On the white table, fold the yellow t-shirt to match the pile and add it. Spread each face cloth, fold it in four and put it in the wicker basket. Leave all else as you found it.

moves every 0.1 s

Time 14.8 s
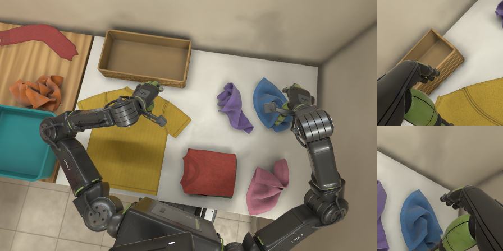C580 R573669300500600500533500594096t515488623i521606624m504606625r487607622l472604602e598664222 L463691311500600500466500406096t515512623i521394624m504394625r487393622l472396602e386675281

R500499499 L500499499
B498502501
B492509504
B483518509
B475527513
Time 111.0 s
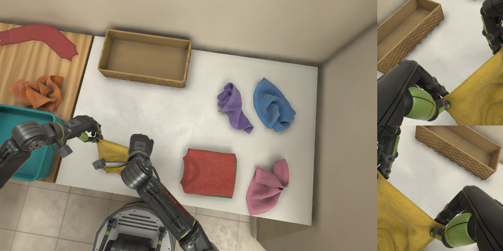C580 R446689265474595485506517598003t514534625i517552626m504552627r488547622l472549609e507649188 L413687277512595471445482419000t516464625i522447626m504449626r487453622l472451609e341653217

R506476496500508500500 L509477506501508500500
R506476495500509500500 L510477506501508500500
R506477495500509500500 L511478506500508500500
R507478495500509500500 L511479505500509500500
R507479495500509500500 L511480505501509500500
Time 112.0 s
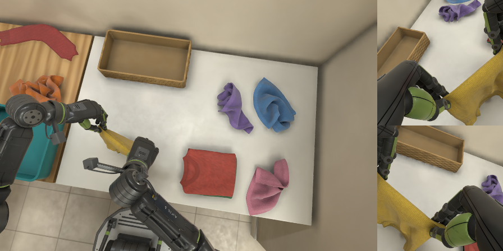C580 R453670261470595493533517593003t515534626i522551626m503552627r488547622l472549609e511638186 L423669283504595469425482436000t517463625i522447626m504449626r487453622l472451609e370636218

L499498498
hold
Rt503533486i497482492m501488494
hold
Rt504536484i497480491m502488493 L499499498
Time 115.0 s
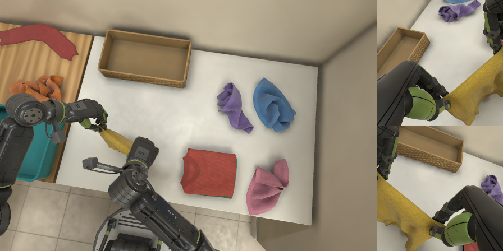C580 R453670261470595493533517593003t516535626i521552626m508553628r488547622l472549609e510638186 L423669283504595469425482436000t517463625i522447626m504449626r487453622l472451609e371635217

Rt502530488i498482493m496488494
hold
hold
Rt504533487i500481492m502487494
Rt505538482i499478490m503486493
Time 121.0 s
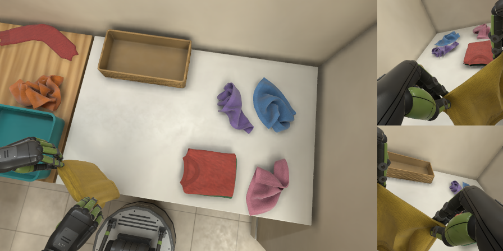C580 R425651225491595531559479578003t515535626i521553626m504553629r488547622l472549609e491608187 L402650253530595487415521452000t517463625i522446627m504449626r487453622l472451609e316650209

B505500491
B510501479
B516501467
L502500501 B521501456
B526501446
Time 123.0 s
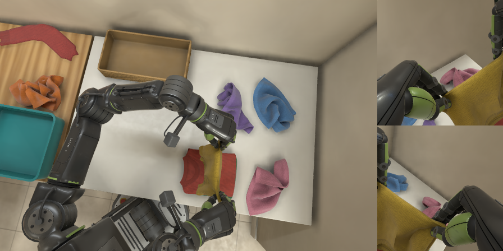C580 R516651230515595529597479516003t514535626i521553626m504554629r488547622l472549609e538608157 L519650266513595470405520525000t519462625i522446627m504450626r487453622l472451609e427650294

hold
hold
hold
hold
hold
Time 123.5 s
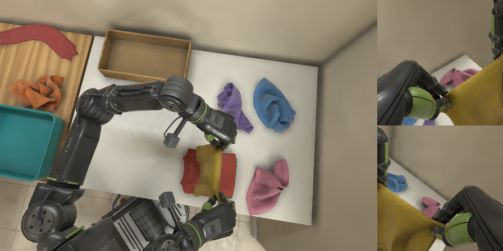C580 R516651230516595529597479515003t514535626i521553626m504554629r488547622l472549609e538608157 L519650266513595470405521525000t519462625i522446627m504450626r487453622l472451609e428650294

hold
hold
hold
hold
hold
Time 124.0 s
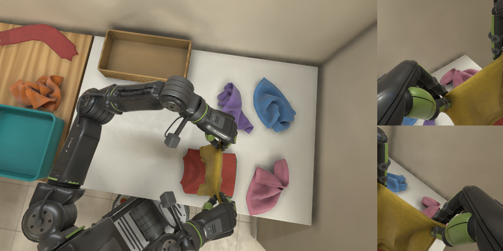C580 R516651230516595529597479515003t514535626i521553626m504554629r488547622l472549609e538608157 L519650266513595470405521525000t519462625i522446627m504450626r487453622l472451609e428650294

hold
hold
hold
hold
hold
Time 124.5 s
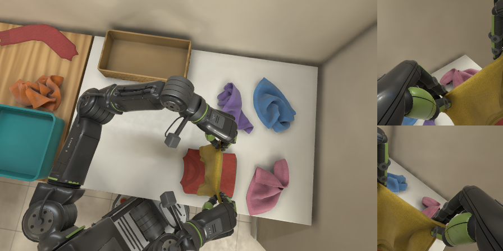C580 R516651230516595529597479515003t514535626i521553626m504554629r488547622l472549609e538608157 L519650266513595470405521525000t519462625i522446627m504450626r487453622l472451609e428650294

hold
hold
hold
hold
hold
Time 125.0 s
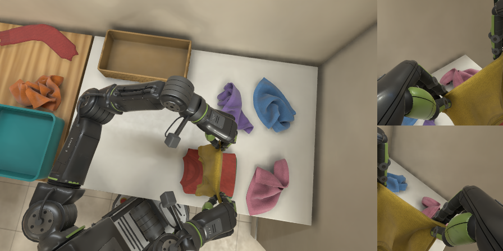C580 R516651230516595529597479515003t514535626i521553626m504554629r488547622l472549609e538608157 L519650266513595470405521525000t519462625i522446627m504450626r487453622l472451609e428650294

hold
hold
hold
hold
hold
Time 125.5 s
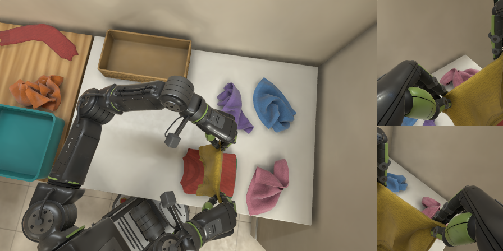C580 R516651230516595529597479515003t514535626i521553626m504554629r488547622l472549609e538608157 L519650266513595470405521525000t519462625i522446627m504450626r487453622l472451609e428650294

hold
hold
hold
hold
hold
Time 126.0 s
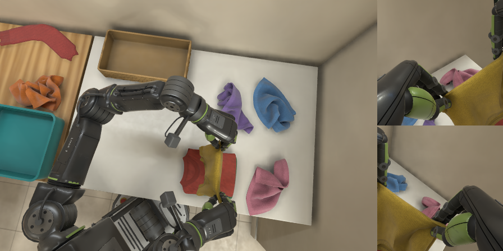C580 R516651230516595529597479515003t514535626i521553626m504554629r488547622l472549609e538608157 L519650266513595470405521525000t519462625i522446627m504450626r487453622l472451609e428650294

R497499498 L497499498
R494499498e495493501 L494499498
R491499498500501501500e492488502 L491499499500501501500
R488499498e491488504 L488499499
R485500498500501502500e489487506 L485500498501501501500
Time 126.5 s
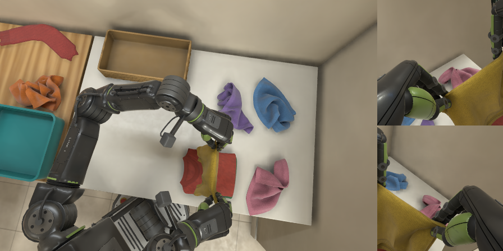C580 R513651230515595528597480514003t514535626i521553626m504554629r488547622l472549609e535604158 L516650266511595470405520526000t519462625i522446627m504450626r487453622l472451609e425650295

R482501498500501502500e486484506 L483502498501501502500
R481502499500501502500e484482506 L482502498501501503500
R482503499500501503500e484483505 L482502498501501503500
R482503499500501503500e484484504 L482503499501501503500
R482503498500501503500t505533486i498480491m500486492e484486505 L483504499500502503500
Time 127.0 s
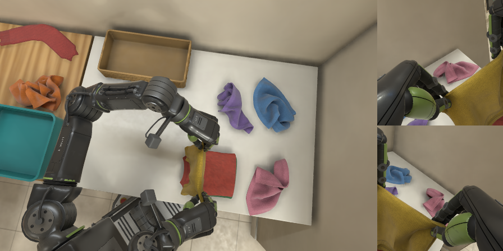C580 R503653230512595528598484512003t513535626i521553626m504554629r488547622l472549609e526595161 L506652266507596471405515528000t519462625i522446627m504450626r487453622l472451609e418651296

R482504499499500503500t504530488i499481492e487491507 L482504499500502503500
R481505500499500503500 L481505499501501503500
R480507500500500504500m504487493 L481507500502501503500
R480508500500500504500 L481508500502502504500
R483510500500500504500m504488494 L484510500501502504500
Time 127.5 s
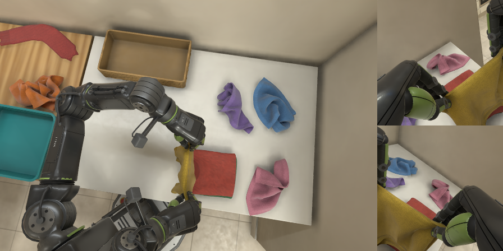C580 R493657230506596527599491512003t513535625i519553626m501552628r488547622l472549609e521593166 L496656266501596473405509530000t519462625i522446627m504450626r487453622l472451609e410651296

R487511500500500505500 L488511499501502505500
R492513499499499506500 L494513499502502506500
R498514498499499506500 L500515498503502506500
R504515498499499506500 L504516497503501507500
R507515498500498507500 L507514497502501507500
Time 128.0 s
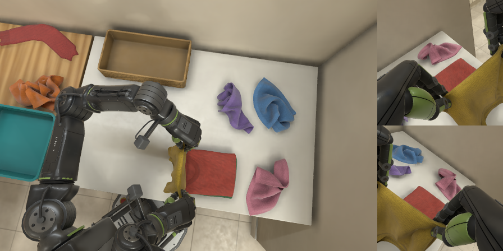C580 R489665230496597525599501513003t513535626i519553626m503553628r488547622l472549609e524598169 L493664266490597476406498533000t519462625i522446627m504450626r487453622l472451609e411653296

R511512497500498507500 L512510497502502506500
R516509496500499507500e522518486 L517507496502502506500
R519507495500499506500e522518484 L519507496502501506500
R520507495500499506500 L520507496501500505500
R519507496500500505500 L518507497501500504500
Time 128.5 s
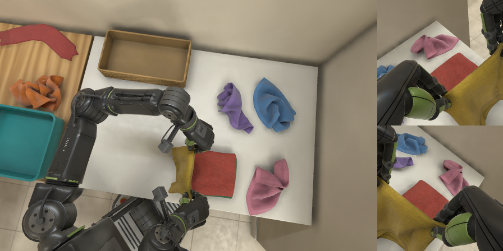C580 R497670229483595525598513516003t513535626i519553626m503553628r488547622l472549609e535607161 L501669265478595479407487535000t519462625i522446627m504450626r487453622l472451609e423653295

R516509497501500504500 L516509497501500504500
R515510497501500503500 L515510497501500504500
R515511496500500504500 L514510497501500503500
R516511496500500504500 L514510497501500503500
R515511497500500503500 L515511497501500503500
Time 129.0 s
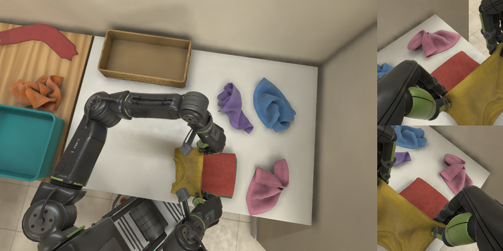C580 R506676228476594525597520516003t513535626i519553626m503553628r488547622l472549609e541613154 L509675264472594480409480535000t519462625i522446627m504450626r487453622l472451609e433654292

R515512497500501503500 L515512497501500503500
R514512497500501503500 L514512498501500502500
R514512497500500502500 L513512498501499502500
R514512497501500502500 L513512497501499502500
R514512496501500502500t505533486i500480491m502487493 L513512497501500502500
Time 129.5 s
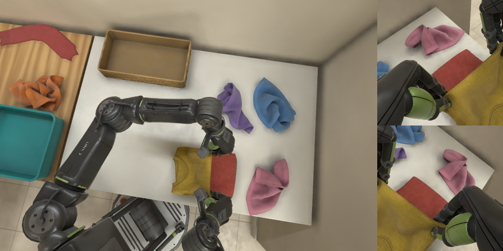C580 R514683228472593525596525515003t513535626i519553626m503553628r488547622l472549609e546620149 L517682263467593481409475534000t519462625i522446627m504450626r487453622l472451609e441655289

R513512496500500502500t505532487 L514512497501500502500
R513512497500500502500t504531487i499481492 L514512497500500502500
R513512497501500502500 L513512497500500502500
R514512497501501502500e504508490 L512512498501500502500
R513513497500501502500 L512512498
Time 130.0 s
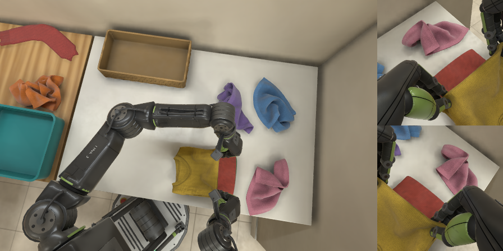C580 R521690227468591526595529515003t514535626i523552626m503553628r488547622l472549609e548625143 L525689262463591481411471534000t519462625i522446627m504450626r487453622l472451609e448656284

R513512497500500502500 L513513498501500501500
R513512497 L512513498500500502500
R513513497500500501500 L512513497
R512513498500500501500 L512513497501500501500
R512513498500500501500 L512513498
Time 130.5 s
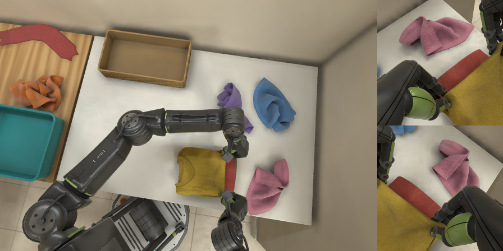C580 R528698226465590526594531515003t514534626i523552626m503553628r488547622l472549609e550631139 L532697262461590482411469534000t519462625i522446627m504450626r487453622l472451609e456658279

R512513497500500501500 L512512498501500501500
R512513497500500502500 L511512498
R512512498 L511512498501500501500
R510510498 L509511499
R507508498 L507508499
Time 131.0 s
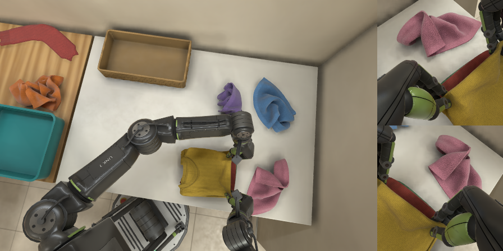C580 R534704225463589525593534516003t514534626i523552626m503552628r488547622l472549609e551635136 L538703261459590482412466534000t519462625i522446627m504450626r487453622l472451609e463659272

R505506499e500501500 L505506499
R503504499499500501500 L503504499501500500500
R501501500 L501501500
hold
L499499500500500500500
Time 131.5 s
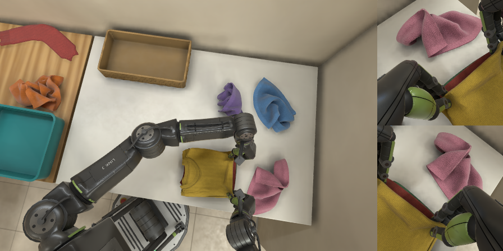C580 R537707225462589525593535515003t514534626i523552626m503552628r488547622l472549609e551636136 L540706261459590483412466533000t519462625i522446627m504450626r487453622l472451609e465659270

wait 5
L498499500
hold
hold
hold
hold
R499499499 L500499500
R500500498 L502500499
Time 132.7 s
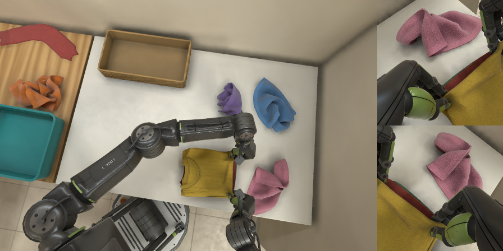C580 R537707225463589525593535515003t514534626i523552626m503552628r488547622l472549609e551636136 L540706261459590483412466533000t519462625i522446627m504450626r487453622l472451609e465659270

R500502498 L503501498
R500502498 L503502498
R500501498 L503501498
L501500499
hold
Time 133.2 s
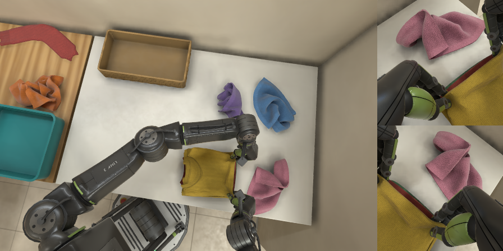C580 R537708224463589525593535515003t514534626i523552626m503552628r488547622l472549609e551636136 L542707260459590483412466533000t519462625i522446627m504450626r487453622l472451609e468658267

R499499500
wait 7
Rt503529488i497484493m502489494r500501500l500501500 L499499499t504452470i496532483m501513492r500499500l500499500
R500499499t502516494i498496498m501499497r499509501l499507501 L500498499t500470485i498516492m500502496r499491501l497492501
R501498499t501497498i499514501m501512498r499516501l499519501 L501498499t497500497i499492499m500486500r499478502l498483501
Rt500487499i499517499m501518498r500519500l500521500 L501498500t496516500i500483500m500483500r500478500l500477500
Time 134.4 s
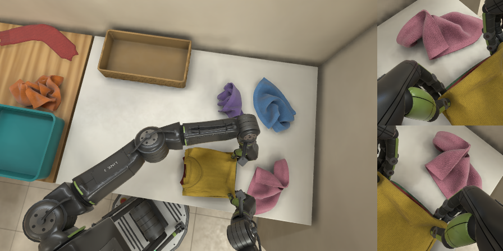C580 R538708224462589525593535515010t515535624i522560627m503560626r487559622l471562610e551637136 L543707260459589483412466533006t518462623i521441626m504441625r486438623l470439610e468658266

R501498500t500484499i498519498m501516498r501512499l501514499 L500498499t496520500i500482498m500482499r501486499l502484499
R501498500t500488500i499511498m501510499r501510499l501508499 L500497499t497519501m500487500r501493499
R501497500t500496500i499504500m500503500r500507500l501505499 L500497499t499507500i500496499m500494500l501496499
R501496499501500499500 L500497499t501500500i500501500
R501492498501501498500l500501500 L501492500499500498500t501498500m500501500
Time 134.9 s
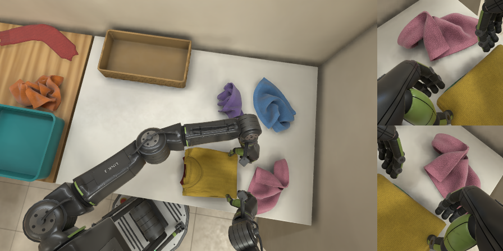C580 R539707224463589525593534515037t515521624i521573625m504573625r487572622l473575609e551636135 L544707260459589483412466533039t515480624i521426625m504427625r487428622l473425609e469657265

R500486498501500496500i500499500 L501486501498500497500
R499483498500500495500 L500482502498500496500
R500482498500500495500 L499482502498500495500e494493509
R500480499501497495500 L496480502498498495500
R500477499501495494500 L492478504498496495500
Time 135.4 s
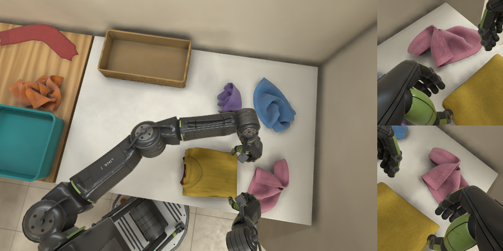C580 R540698223471592526595525518037t515521624i521572625m504572625r487573622l472575609e551632133 L544697261467592479409475533037t515479624i521427625m504427625r487427622l473425609e466655270

R500476499501494494500 L491476504498496494500
R500475499502494494500e497486495 L490475504498496494500
R500476499502494494500 L490475504498496494500
R499477499501494494500 L491477504498497494500
R499485499 L494486502
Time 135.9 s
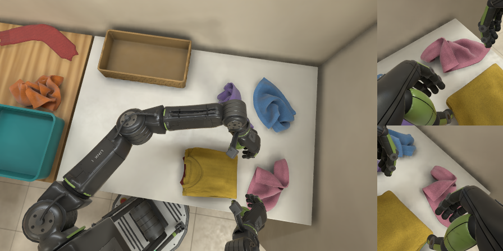C580 R540686222478594525595514529037t515521624i521572625m504572625r487573622l472575609e550625130 L540685263479594474405486527037t515479624i521427625m504427625r487427622l473425609e456655280

R500494499500499499500 L498495500499499499500
hold
hold
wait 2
R498499500
hold
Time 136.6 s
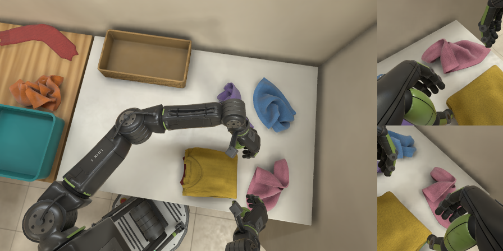C580 R540685222478594525595514529037t515521624i521572625m504572625r487573622l472575609e549625129 L540685263479594474405486527037t515479624i521427625m504427625r487427622l473425609e455655280

hold
hold
R503500497499500499500t500503500i500498500m500499500r500499500l500499500
R508500495498500498500t500508499i500495499m500498499
R515501491496500497500t500501500i500499500m500499500
R519503489494500496500i500501500
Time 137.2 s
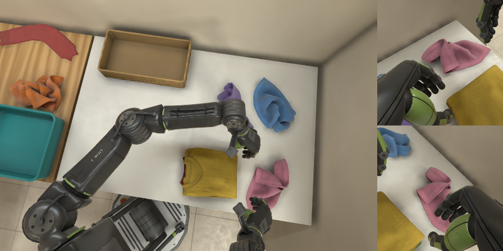C580 R544686220481596522595513528029t515526624i521569625m504571625r487572622l472574609e550625128 L540685263479594474405486527037t515479624i521427625m504427625r487427622l473425609e455655280

R521507487494500495500
R521509487494500494500
R519512487493501494500e500500500
R516513489493501495500
R514514490494501495500
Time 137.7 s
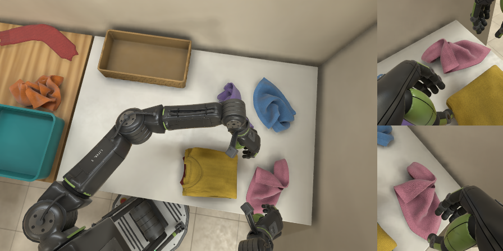C580 R556693213491599510596506526033t515523624i521571625m504571625r487572622l472574609e550625127 L540685263479594474405486527037t515479624i521427625m504427625r487427622l473425609e455655280

R512517490494501495500
R510521491494501494500
R509524493494501494500
R506527494496501496500e502510509
R503527495498500498500e502512506
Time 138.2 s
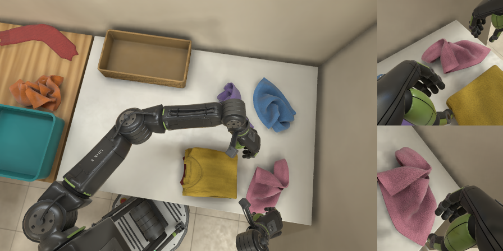C580 R562706209499600500597500525033t515523624i521571625m504571625r487572622l472574609e551630130 L540685263479594474405486527037t515479624i521427625m504427625r487427622l473425609e455655280

R500525497499500499500e502512506
R499522499
R499516500
R499512499
R499505499
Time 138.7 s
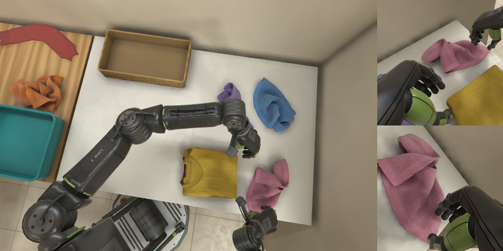C580 R562716208500600500597500525033t515523624i521571625m504571625r487572622l472574609e551635132 L540685263479594474405486527037t515479624i521427625m504427625r487427622l473425609e455654280

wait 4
R500499500
hold
hold
R499498500
hold
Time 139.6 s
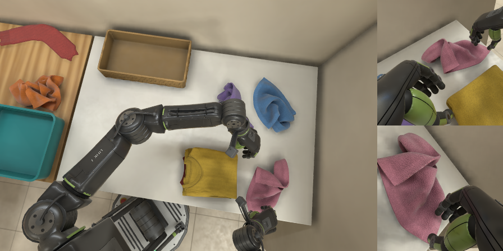C580 R562716208500600500597500524033t515523624i521571625m504571625r487572622l472574609e551636132 L540685263479594474405486527037t515479624i521427625m504427625r487427622l473425609e455654280

hold
R499501500
R498505499
R497508498
R496508498
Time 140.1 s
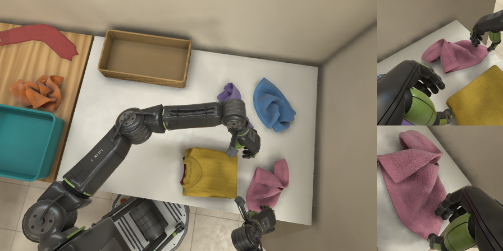C580 R562718208500600500597500524033t515523624i521571625m504571625r487572622l472574609e551637132 L540685263479594474405486527037t515479624i521427625m504427625r487427622l473425609e455654280

R496507498
R498505499
R499502500
R499502500
R499502500
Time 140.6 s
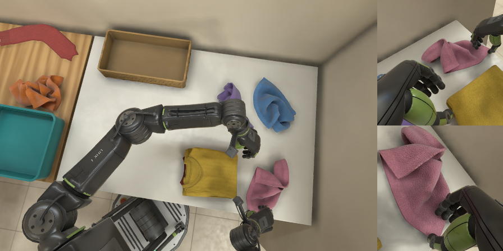C580 R561721208500600500597500525033t515523624i521571625m504571625r487572622l472574609e552639133 L540685263479594474405486527037t515479624i521427625m504427625r487427622l473425609e455654280

R499502500
R499503499
Rm500501500
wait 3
Rt500499500m500501501
hold
Ri501501501
Rm500502501
R499503500t500504500i500496500m500496500r500495500l500495500
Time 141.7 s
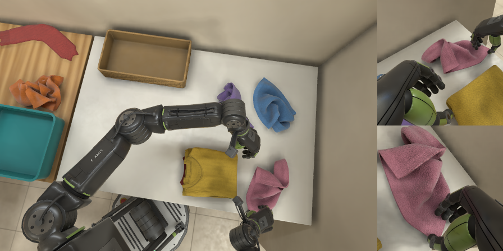C580 R561721208500600500597500524033t515522624i521570626m504571625r487572622l472574609e552639133 L540685263479594474405486527037t515479624i521427625m504427625r487427622l473425609e455654280

R500503500i500494500
R500502500t500504500m500495500r500495500l500495500 L499499500
Rt500504500i500494500m500496500r500495500l500495500
R499503499t500504500i500494499m500496500r500495500l500495500
R500503499t500504500i500494499m500496500r500494500l501494500
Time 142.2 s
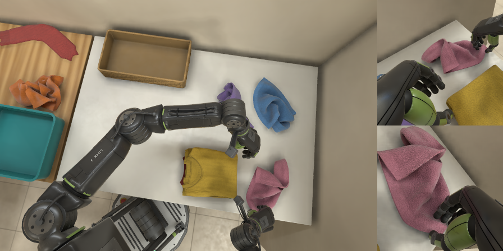C580 R562721208501600500597499524020t515529624i521563625m504564625r487563622l472565609e552639133 L540685263479594474405486527037t515479624i521427625m504427625r487427622l473425609e455654280

Rt500504500i500495500m500496500r500494500l501494500
R499502499t500504500i500496500m500496500r500494500l500495500
R500502499t500504500i500496500m500496501r500494500l500495500
R500503499t500505500i500495500m500496501r500494500l500495500
R500503499t500505500i500495500m500496500r500494500l500495500
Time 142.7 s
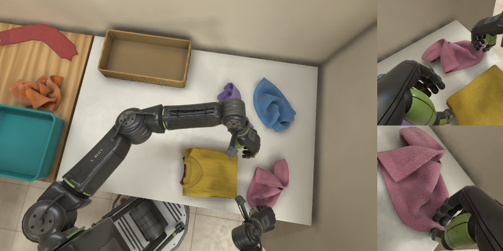C580 R563721208501600500597499524009t515534625i521557626m504557625r487553622l472556609e552639133 L540685263479594474405486527037t515479624i521427625m504427625r487427622l473425609e455654280

Rt500505500i500495500m500495500r500494500l500495500
R499503499t500506500i500494500m500495500r500494500l500494500
R499503499t500507499i500496499m500495500l500495500
R499504499t500504499i500499499m500494500
R499503499i500500499m500494500
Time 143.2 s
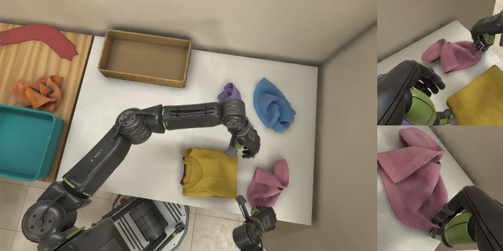C580 R564721209500600500597499524004t515533626i521552626m504552626r487547622l472549609e552639133 L540685263479594474405486527037t515479624i521427625m504427625r487427622l473425609e455654280

Rt500507498i500500499m500498499
Rt502526491i499487495m501495497
Rt505544479i498477489m501491494
Rt508554466i497471483m501486491
Ri496471484m501486492
hold
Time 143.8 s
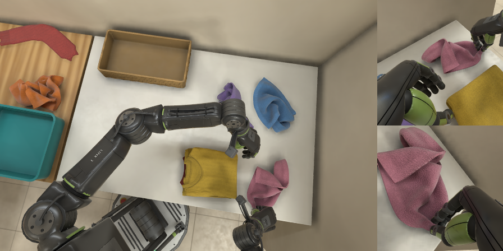C580 R564721209500600500597500525000t516537625i521552626m506552626r487547622l472549609e552639133 L540685263479594474405486527037t515479624i521427625m504427625r487427622l473425609e455654280

Rt507550467
Ri496469483m499484492
Rt507551467
R499500499m500484491 L498499500t500512500i500488500m500488500r500488500l500491501
R500496499500500500500i496468482 L498498501499498499500
R501490501501499499500m502484491 L496497502499497499500t500509500i500491500
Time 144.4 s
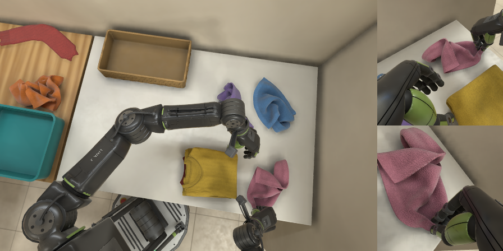C580 R564721209500600500597500525000t516538625i521552626m503551626r487547622l472549609e552639133 L540685263479594474405486527049t515485624i521421625m504421625r487421622l472419610e454655280

R501483502t507551467 L495496502498496499500l500496499
R502476503501498499500 L493494503498495498500
R503471505502497499500 L492494505497494498500
R503467506502497498500e498483496 L491493506497493498500
R504463506503497498500 L491493506496492498500
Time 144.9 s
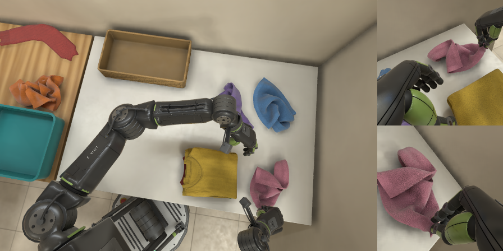C580 R566708211502600503596497528000t516539625i522553626m504550625r487547622l472549609e551633130 L537682265485593467402490517060t515491624i521416625m504416625r487416622l473413609e448656284

R504461507503496498500 L490493506496491497500
R504460507503496498500 L490492506496491497500
R504460508504495497500e497485492 L490492506496491497500
R505460509505495497500e496484493 L490493506495491497500
R506461509505494497500e496486493 L490493505495491497500e482501508
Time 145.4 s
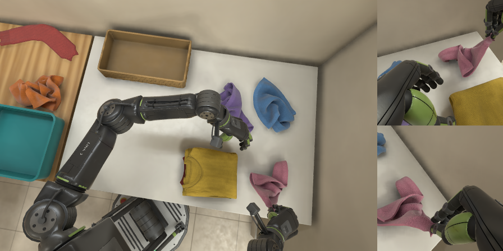C580 R569687215506599510593490536000t516539625i522553626m504550625r487547622l472549609e549625125 L533679268497591458400497501060t515491624i521416625m504416625r487416622l473413609e438659289

R506461509506494498500e497490492 L490492505496492497500
R505460510507493498500e497491492 L491491505496492497500
R505461510507493497500e497491493 L491492504496492498500
R505461509507493497500e497493493 L490493504496492498500
R504461508507493497500e497493493 L490492504496492497500
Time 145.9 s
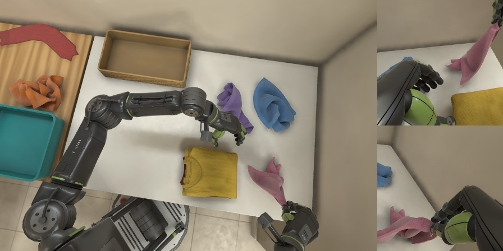C580 R572667221509597523587481546000t516539625i522553627m504550625r487547622l472549609e548619121 L528675271508587452401501485060t515491624i521416625m504416625r487416622l473413609e429659292

R503461507506493498500e496491494 L490493505495492497500
R501460506506494498500 L491492504495492497500
R501460505507494497500 L491493504495492497500
R501460504507494497500 L491492503495492497500
R501460504506494498500 L490492503495492497500
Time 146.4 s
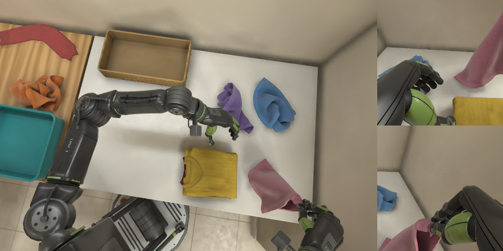C580 R573646225510593535580472553000t517540625i522553627m504549625r487547622l472549609e546616118 L524671273521582446405504470060t515491624i521416625m504416625r487416622l473413609e419660294

R500460504506494498500 L490492503496492496500
R499459504506494498500e496491499 L491492504496492496500
R499459503506494498500e496490500 L491492503495493497500
R500461502506494498500e497492501 L491492503495493497500
R500465501505495498500 L492494502496494497500
